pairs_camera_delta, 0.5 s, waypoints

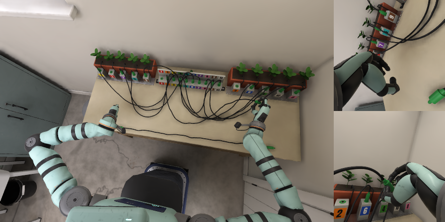R 426 -46 786, 9 -65 75, 55 -60 -58, 2, tips 14 29 90, 17 49 92, 5 37 53. L -289 15 933, -26 18 95, -14 96 -22, 11, tips 14 -23 91, 15 -56 91, 6 -37 62. Base. Camera 940, -10 -27 -96

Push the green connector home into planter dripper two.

R: position x=-24 y=-57 z=+25 rotation rx=+15.8 ry=-18.1 rz=+18.2 grip=-2 thumb thumb_x=+3 thumb_y=+12 thumb_z=-6 index index_x=+1 index_y=-13 index_z=-8 middle middle_x=+0 middle_y=+0 middle_z=+0 | L: position x=+0 y=+0 z=+0 thumb thumb_x=+0 thumb_y=+0 thumb_z=-1 index index_x=+0 index_y=-1 index_z=+0 middle middle_x=+0 middle_y=+0 middle_z=+0 | base forward=+0 left=+0 turn_left=+0.0
